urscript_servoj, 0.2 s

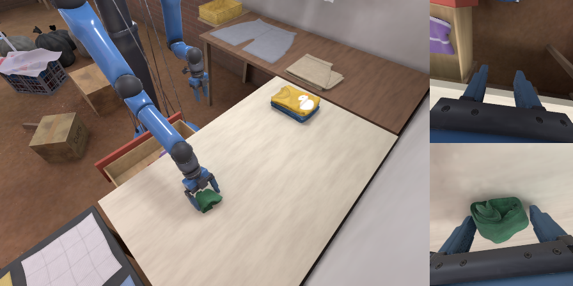R joints 2 44 33 1 -46 -2, 772 -231 773, 51 0 -86, 1 100 0, 94. L joints -19 -18 129 -2 -102 17, 339 137 813, 16 -2 -99, 1 100 -2, 46. Torso joints 646. Base. Camera 1057 -445 1566, -46 42 -78, 70 72 -2
servoj([0.0271, 0.7624, 0.5781, 0.0173, -0.8019, -0.0294]) # right
rq_move(1) # right
servoj([-0.3273, -0.3103, 2.2478, -0.0376, -1.7748, 0.3047]) # left
rq_move(130) # left
set_torso([0.646])
set_base([0.000, 0.000, 0.0000])

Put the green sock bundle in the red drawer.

servoj([0.0280, 0.7678, 0.5627, 0.0179, -0.7932, -0.0303]) # right
servoj([-0.2955, -0.3269, 2.2583, -0.0529, -1.7648, 0.2761]) # left
